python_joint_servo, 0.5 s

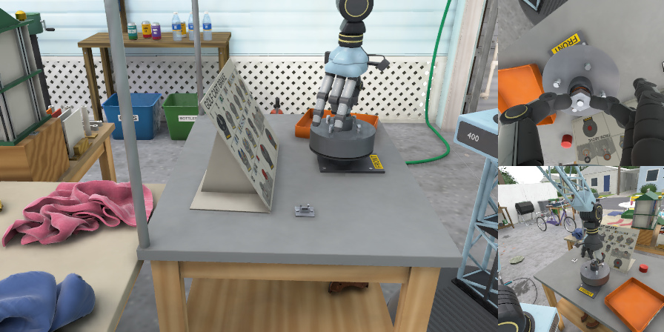R joints 39 8 9 128 -4 44 -59, 457 -242 158, -1 -3 -100, 85 53 -2, 26, tips 0 -27 157, 30 100 175, 0 23 159, -30 100 174. Torso joints 449. Base. Camera 1135 708 555, -35 -83 -44, -92 39 -1
arm.servo_j([0.673, 0.145, 0.153, 2.233, -0.073, 0.765, -1.027])
arm.gripper.move(0.026)
arm.move_thumb(0.000, -0.027, 0.157)
arm.move_index(0.030, 0.100, 0.175)
arm.move_middle(0.000, 0.023, 0.159)
arm.move_ring(-0.030, 0.100, 0.174)
torso.move(0.449)
base.move(0.000, 0.000, 0.000)

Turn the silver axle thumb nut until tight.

arm.servo_j([0.633, 0.147, 0.108, 2.230, -0.061, 0.769, -0.208])
arm.gripper.move(0.011)
arm.move_thumb(0.000, -0.019, 0.154)
arm.move_index(0.030, 0.098, 0.175)
arm.move_middle(0.000, 0.009, 0.153)
arm.move_ring(-0.030, 0.095, 0.176)
